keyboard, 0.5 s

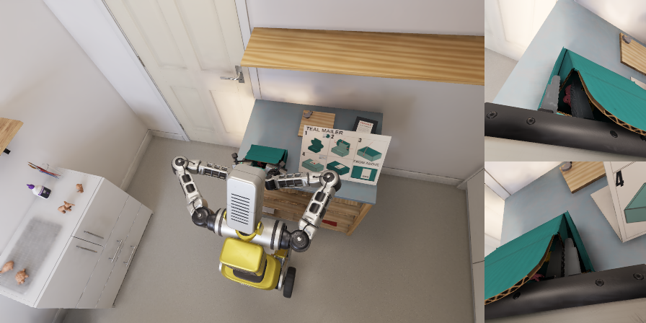R -25 1389 724, 24 54 81, 90 19 -40, 2. L -200 1389 768, 23 56 80, 97 -18 -15, 18. Base. Camera 1506, -15 87 47, 99 17 0

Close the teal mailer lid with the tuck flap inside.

R> x1 L> a43 r20 w2 k4 e18 j2 z21
